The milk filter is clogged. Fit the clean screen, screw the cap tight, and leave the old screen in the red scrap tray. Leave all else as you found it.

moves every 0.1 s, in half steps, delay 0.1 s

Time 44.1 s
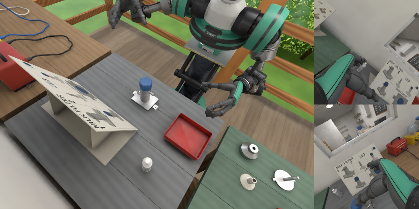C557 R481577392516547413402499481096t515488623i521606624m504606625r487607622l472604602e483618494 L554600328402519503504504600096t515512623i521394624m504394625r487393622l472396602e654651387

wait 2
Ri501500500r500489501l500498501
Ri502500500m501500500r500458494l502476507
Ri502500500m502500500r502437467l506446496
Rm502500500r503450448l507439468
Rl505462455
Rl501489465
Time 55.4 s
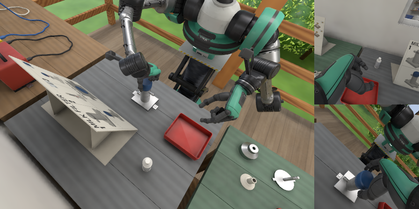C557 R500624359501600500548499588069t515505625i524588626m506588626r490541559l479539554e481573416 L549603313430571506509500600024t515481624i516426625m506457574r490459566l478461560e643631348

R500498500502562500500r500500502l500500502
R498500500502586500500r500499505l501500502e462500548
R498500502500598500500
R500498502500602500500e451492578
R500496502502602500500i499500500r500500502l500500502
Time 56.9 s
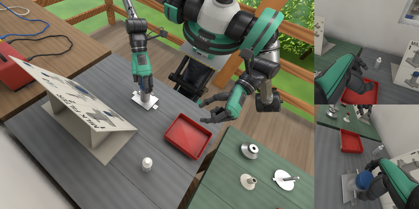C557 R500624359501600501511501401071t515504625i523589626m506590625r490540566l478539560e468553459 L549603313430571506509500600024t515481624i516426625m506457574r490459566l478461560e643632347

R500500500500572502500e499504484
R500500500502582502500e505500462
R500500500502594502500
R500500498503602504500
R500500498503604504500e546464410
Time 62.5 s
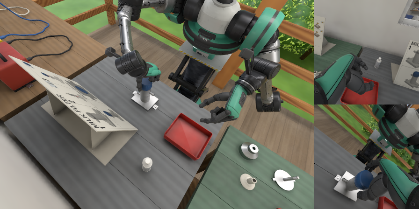C557 R500624358500600501567500574070t515504625i524589626m506590626r490542563l478540558e478572420 L549603312430571506509500600024t515481624i516426625m506457574r490459566l478461560e643632348

R500496502502602500500
R498496502502602500500r500499501e454492582
R500498500500602500500r500499501
R500498500500604500500e465484596
R500498502500604500500r500499501
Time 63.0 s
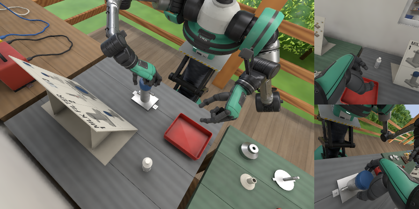C557 R500624358499600501599501489071t515504625i524589626m506590626r490541565l479539560e466570442 L549603313430571506509500600024t515481624i516426625m506457574r490459566l478461560e643632347

R500498502500602500500
R502498502498598500500e495464572
R502498500498594500500
R502496500500586500500
R502500502500580500500e522438520
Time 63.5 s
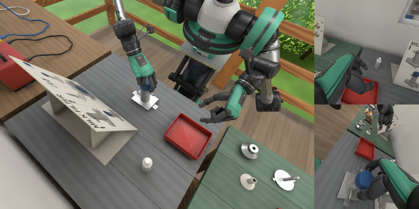C557 R500623359500600501551501414071t515504625i524589626m506590626r490540566l479539560e465560458 L549603313430571506509500600024t515481624i516426625m506457574r490459566l478461560e643631348

R502500500500576502500
R500500502500574502500e520458496
R500498502500572502500e504494487
R500500500502578502500e501504471
R500500500502590502500
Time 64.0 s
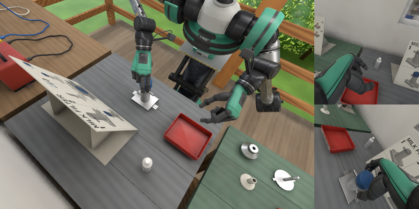C557 R500623359501600501490501401071t515504625i524589626m506590626r490540566l479539560e469551458 L549603312430571506509500600024t515481624i516426625m506457574r490459566l478461560e643631348

R500500498503598504500
R500498498503602504500e544462417
R502500500503604504500
R502498500503602504500e555478411
R500500500505602503500
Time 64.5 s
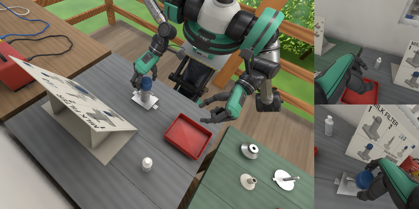C557 R500623358501600500410501455071t515504625i524589626m506590626r490540566l479539560e480544436 L549603313430571506509500600024t515481624i516426625m506457574r490459566l478461560e643631348

R500500500504602501500
R502500500504602501500e546512429
R502500502504604501500
R502498502504596501500t500503500i500497500m501496500
R502498500502580500500
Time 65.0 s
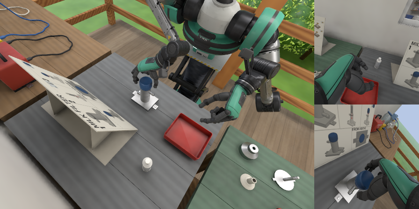C557 R500623358501600500412501548070t515504625i524589626m506589626r490540566l479539560e490548418 L549603313430571506509500600024t515481624i516426625m506457574r490459566l478461560e643631348

R500500500502556500500t500507500i500493500m500492500
R500500502502526500500t500510500i500491500m500495500
R500500502i500496500m500494500
R500500502500496500500t500503500i500496500m500496500
R500500500500486500500t500501499m500498499e503492504
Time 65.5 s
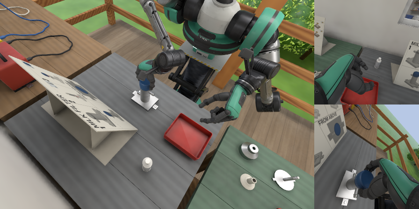C557 R500623359501600500434500575053t515513625i524580626m506581626r490540566l479539560e491551415 L549603313430571506509500600024t515481624i516426625m506457574r490459566l478461560e643631348

R500498500500462500500t501517497i499490498m500492497r500500498l500500498
R500498500498436500500t502532492i499484497m499485495r500500497l501500497
R500498502498412498500t501533492i499483497m499485496r500500497e477472543
R500498502498396498500t501530493m500485496r500500497l501501497
R500498502498390498500t500524495i499487498m500488498r500500497e462478568
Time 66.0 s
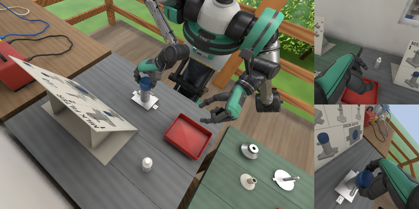C557 R500623358501600501407501537048t516516624i524578625m506578625r490540563l479539557e489547421 L549603312430571506509500600024t515481624i516426625m506457574r490459566l478461560e643631348

R500498502498390498500t499518497i499490499m500491499r500500497l500500498
R500498502498390498500t499512498i499493499m500494499r500500497l500500498e449500587
R502498502498390498500t498509499i499494499m500495499l500500498
R502498502498390498500t499506500i499496500m501496500r500501498l500501498
R500498502497394496500t499504500m501497500e452538590
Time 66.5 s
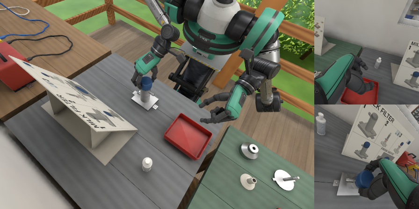C557 R500623358500600501427501431049t515515624i524579625m506579625r490540559l479540553e473548446 L549603312430571506509500600024t515481624i516426625m506457574r490459566l478461560e643631348

R500496502497400496500t500505500m500496500r500502500l500501500
R502496502495406497500t500508499i500494499m500495499
R502498500495412497500t500509499i500493499m500494499r499502499l500501500e477540541
R500496500497418496500l500501499
R500496500498420498500r500501498
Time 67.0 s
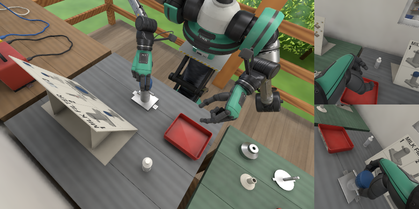C557 R500623359500600501509501400049t514514625i524578625m506579626r490542558l478541553e466558460 L549603313430571506509500600024t515481624i516426625m506457574r490459566l478461560e643631348

R500496500498416498500i499495500l500500499
R498496500498414498500t501508499m500495499
R498496500498408498500t501507499m500496499
R500496500498398498500i499496499r500500501
R500496500498392498500t499506499l501500501e513526416
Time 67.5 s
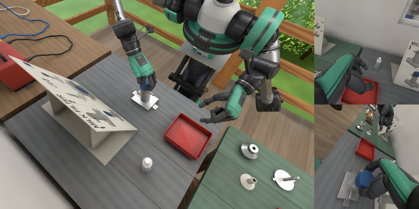C557 R500623359500600501572501431049t516514624i524578626m506579626r490543556l478542551e463569455 L549603313430571506509500600024t515481624i516426625m506457574r490459566l478461560e643631348

R500496500498390498500t499505499r500499502l501499502
R500498500498390500500t499507499e534510400
R500498500498390500500t499510499i500494499m500495499r499500500l501500500
R500498500498388500500t499512499m500494499r499501498l500501499e552500405
R500498500500388502500
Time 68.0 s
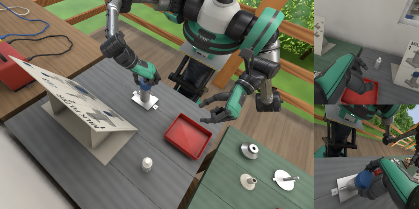C557 R500623359502600499593499536049t516514624i524578625m506578626r490542558l479541553e473575426 L549603313430571506509500600024t515481624i516426625m506457574r490459566l478461560e643631348

R502498500501400504500t499505500i499497500m500497500r500500499
R502498500500420502500t500499500i499500500m500501500r501499501l500499501e541482456
R500498500500448502500t500499500i500501500e529472472
R500498500501476504500t499499500i500501500m500502500
Ri500501500
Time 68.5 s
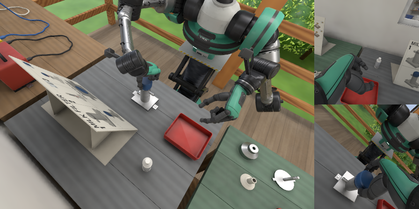C557 R500623359502600500548499588052t517512624i524579625m506579626r490542558l478541553e481572416 L549603313430571506509500600024t515481624i516426625m506457574r490459566l478461560e643631348

hold
hold
Rt499495500i500506500m500507500r500500502l501500501
Rt499492500i500509500m500509500r499500503l501499504
R500500500500514500500t499493500r499500504
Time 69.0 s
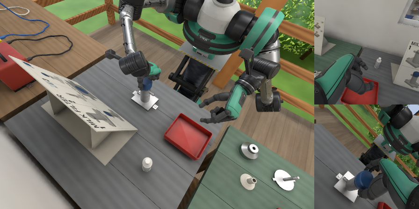C557 R500623358501600501546499589059t516509625i524583625m506584626r491542559l478540554e482571415 L549603313430571506509500600024t515481624i516426625m506457574r490459566l478461560e643631348

R500500500500540500500r499500503l500499504
R500498502500566500500t500499500r500500502e470498536
R498498502502588502500r500500502l500500502
R498498500502600500500e453496568
R498498500502602500500r500500502
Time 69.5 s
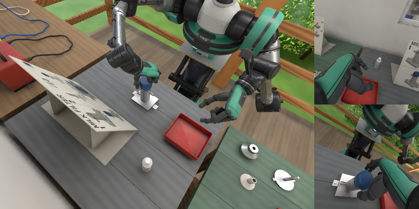C557 R500623358500600501590500543070t515504625i524589625m506589626r490542564l478539559e474571426 L549603313430571506509500600024t515481624i516426625m506457574r490459566l478461560e643631348

R500498502500602500500r500499501l501500501e455488590
R500500502500604500500r500499501
R500498502500604500500
R500498502500602500500r500499501e482476589 Le500500500
R500498500500600500500
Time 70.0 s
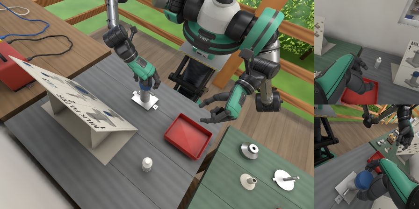C557 R500623359500600501587501450070t515504625i524589625m506589626r490541566l479539560e465567449 L549603313430571506509500600024t515481624i516426625m506457574r490459566l478461560e643631348

R500498500500598500500e501458563
R502498502500590500500
R502498502500582500500e521434527
R502500500500578500500
R502500502500576502500e528442497
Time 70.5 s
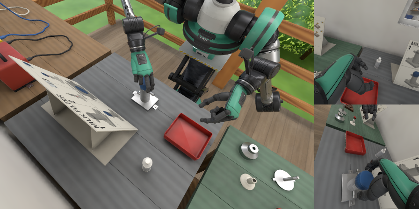C557 R500623358501600501522501402070t515504625i524589625m506589626r490540566l479539560e468552459 L549603313430571506509500600024t515481624i516426625m506457574r490459566l478461560e643631348

R500502502502574502500e514476489
R498500500502574502500e502500479
R498500500503584504500
R500500500503596504500
R502500498503602504500
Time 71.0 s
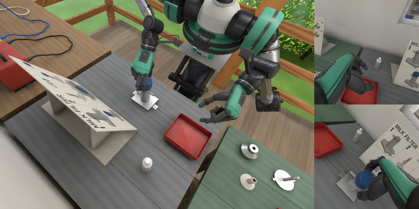C557 R500623359502600501447502415070t515504625i524589625m506589626r490540566l479539560e473546451 L549603313430571506509500600024t515481624i516426625m506457574r490459566l478461560e643631348

R502500498503602504500
R500500500503602504500e555476413
R500500500503604504500
R500500500504604501500e554500417
R502500502504602501500
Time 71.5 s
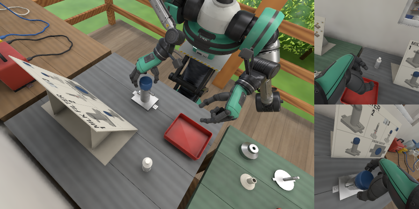C557 R500623358501600499400501495070t515504625i524589625m506589626r490540566l479539560e486542429 L549603313430571506509500600024t515481624i516426625m506457574r490459566l478461560e643631348

R502500502504602501500
R502500500504600501500t500502500i500497500m500498499e532526443
R500500500504588499500t500503500i500498500m500499499
R500500502502568500500t500514500i500493500m500494499r500500498l500500498
R502500502502538500500t500503500i500496500m500496500r501500500l500499500
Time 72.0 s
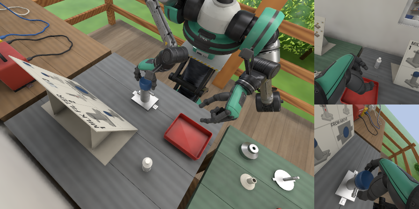C557 R500623358501600500427500568066t515506625i524587625m506588625r490540566l479539560e493547417 L549603312430571506509500600024t515481624i516426625m506457574r490459566l478461560e643631348

Rt500506500i500492500m500491500r500500501
R500500500500498500500t500503500i500495500m500490501r500500501l500500501
R500500500t500503500i500495500m500495500
R500498500500496500500t500499500i500499500m500499500
R500500500500494500500t501515498i499492499m500493498r500500498l500500499
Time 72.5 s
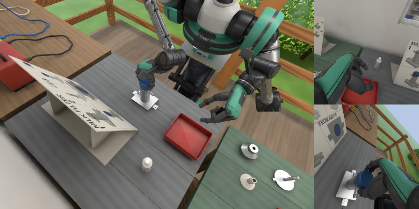C557 R500623359500600500433500574051t515513625i524579625m506579625r490540566l479539560e493549415 L549603313430571506509500600024t515481624i516426625m506457574r490459566l478461560e643631348

R500500500500474500500t502530493i499485498m500486496r500500497l501500497e502486510
R500498500500446498500t503540488i499480496m500481494r500500497
R500498500498420498500r500500497l501501497
R500496500498400498500t503539487i498477495m500479493r500500497l501500497e471472552
R500496500498392498500t504538488i498478495m500479494r500500497l500500498
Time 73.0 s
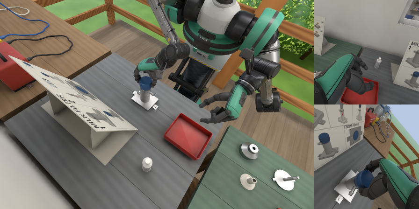C557 R500623359501600501403501525047t515516624i524578625m506578625r490540562l479540556e490544423 L549603313430571506509500600024t515481624i516426625m506457574r490459566l478461560e643632348

R500496500498392498500t503534490i498480496m499481495r500500497l500500498e457484573
R500496500498390498500t503530492i498483497m499484496r500501497l500500498
R502496500498390498500t502525495i498486498m500487497l500501498e444508592
R502494500497392496500t502520496i498488498m500489497r500501498l500501498
R502494500497392496500t502518497i499489499m500490498e448534593
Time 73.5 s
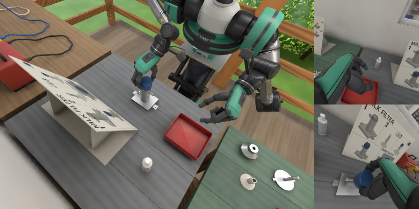C557 R500622358500600501429501430048t515515625i524578625m506577625r490541558l479540552e476545445 L549603313430571506509500600024t515481624i516426625m506457574r490459566l478461560e643631348

R504494501495398497500t502516497i499490499m500491498r499501499l500501499
R504492501498404498500t502520497i499489499m500489498
R504492499498410498500t503527494i499484497m500486496r500501499l500501499e474540545
R504492499497416496500t503532492i499481496m500483495r500501499e474552527
R504490499497418496500e470576514
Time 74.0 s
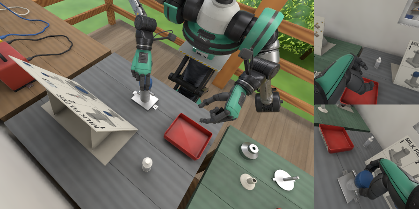C557 R499622358499600501502501400048t515515625i524578626m505577625r490542556l478541551e468554459 L549603312430571506509500600024t515481624i516426625m506457574r490459566l478461560e643632347

R502490502498416498500i498483497r500501499e471592497
R502490502498410498500t504530493i498484497m501485496e482584479
R500490502498404498500t504528493i498485497m501486496
R502490502498398498500t503526494i499485497
R502488502498392498500t503524495i499486498m500487496
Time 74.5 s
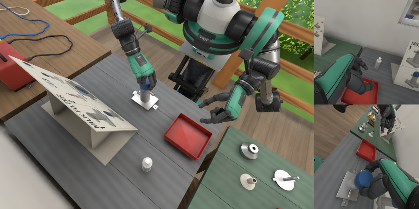C557 R500623358500600501576501435047t515515625i524578626m506577626r490543556l478542551e462574455 L549603312430571506509500600024t515481624i516426625m506457574r490459566l478461560e643631348

R502488502498390498500t503523495e524510408
R502488502498390498500i498487498m500488497e533504404
R503488504498390498500t502522496e543496401
R501488504498390498500t501522496e550490405
R500496502498390500500t501523495e555486413
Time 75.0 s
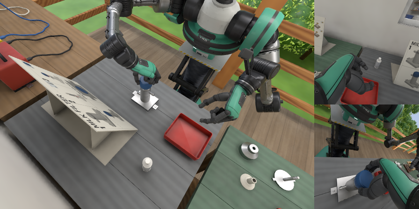C557 R500621358501600500595499532048t516515625i524578626m506577626r490543556l478542551e469578431 L549603312430571506509500600024t515481624i516426625m506457574r490459566l478461560e643631347

R500504502500398502500t501525495i499486497m500487496
R500502500500414502500t501526494e546464451
R498502500500442502500t501529493i498484497m500486495e535448471
R496500503501474504500t502530493i498484497m500485496
Rt502531492
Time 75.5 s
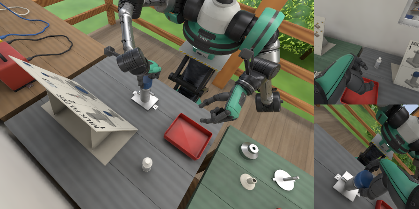C557 R500620358501600501546499589047t515515624i524578625m506577625r490543556l478542551e482569415 L549603312430571506509500600024t515481624i516426625m506457574r490459566l478461560e643632347

Rt502532492
Rt502531492
R500488502t502529493 L492502510500502500500
R497466507t502528494m500486496e503468508 L473506529500508500500
R484458521498500502500t502527494i498485498e494454523 L452510549500512500500
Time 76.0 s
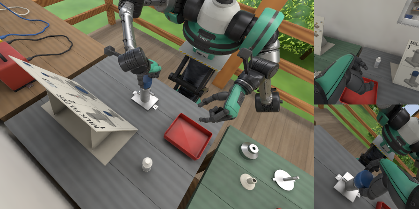C557 R500617359500600501546499589047t515515624i524578625m506577625r490543556l478542551e483566416 L546604315430571508511500599024t515481624i516426625m506457574r490459566l478461560e641632347

R459470544t502526494i498486497m500487496e470468546 L441514564498516498500
R441482564t502525495i499487498e459480564 L434516571498518500500
R434488573m500488497e458480571 L430518572500518500500e455510498
R434490573e464480572 L431518570500518500500e451506499
R434488571i498487498e473476572 L433514569500518500500e450504505
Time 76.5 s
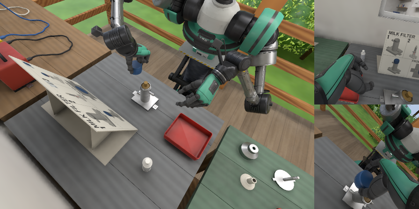C557 R485612375500600500546501589047t515515624i524578625m506577625r490543556l478542551e473559433 L528608334433571518527501596024t515481624i516426625m506457574r490459566l478461560e629634347

R443492565e481480562 L436518571502518500500e447508508
R454492551e488482547 L434516571500516500500e447508508
R470496534t502527494m500487496e495488529 L441516564500516500500
L452512548500512500500
R498498502500500500500t502528494i498485498 L469508532500508502500
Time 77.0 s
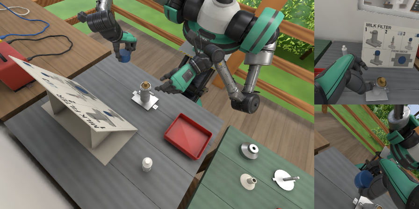C557 R474611387500600500546500589047t515515624i524578625m506577625r490543556l478542551e470555444 L512613352437572528541500591024t515481624i516426625m506457574r490459566l478461560e616636349

Rt502529494m500486496 L488502514500504502500
Ri498485497
Rt502528494
hold
L494506503t500496500i500504500
